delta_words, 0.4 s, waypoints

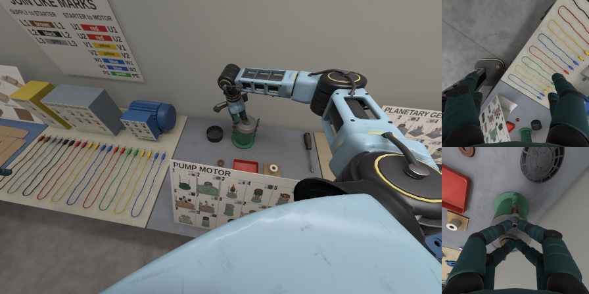R 82 520 489, 23 97 8, -34 0 94, 5, tips 19 -11 130, 19 9 131, -19 5 130, -19 -5 130. L -494 330 75, 0 100 0, -44 0 90, 112, tips 19 66 131, 19 -66 131, -19 -66 131, -19 66 131. Base. Head -26 57. Camera 684, 0 84 54, 100 0 0

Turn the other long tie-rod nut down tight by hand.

R right 1 near 11 cw 36 close 5t500516492i500476486m500478486r500522486 L right 0 B500500500 E501500
